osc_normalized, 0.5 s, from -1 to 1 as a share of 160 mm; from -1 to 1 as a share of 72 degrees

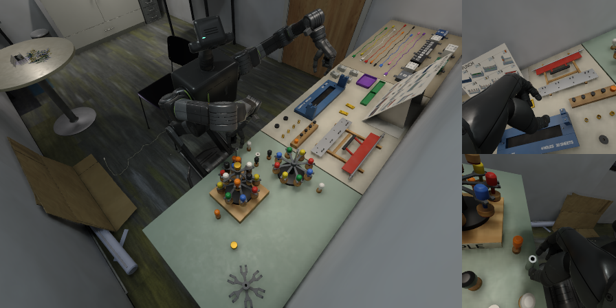R 290 -79 58, 30 -17 -94, -50 -87 0, 17, tips 15 25 125, 15 69 126, 6 44 74, -10 40 66, -21 39 59. L 399 403 279, 3 -20 -98, -99 -15 0, 19, tips 15 -23 125, 15 -71 126, 6 -43 74, -10 -41 66, -21 -39 60. Base. Camera 788 -553 913, -46 40 -80, 71 70 -6

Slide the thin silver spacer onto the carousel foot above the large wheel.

[0.028, -0.023, -0.102, 0.000, 0.000, 0.000, 1.00, 0.001, 0.049, -0.012, 0.007, -0.070, -0.011, -0.003, -0.001, -0.008, 0.000, 0.000, 0.000, -0.001, 0.001, -0.006, 0.000, 0.000, 0.000, 0.000, 0.000, 0.000, 0.59, 0.000, 0.000, 0.000, 0.000, 0.000, 0.000, 0.000, 0.000, 0.000, 0.000, 0.000, 0.000, 0.000, 0.000, 0.000, 0.000, 0.000, 0.000]
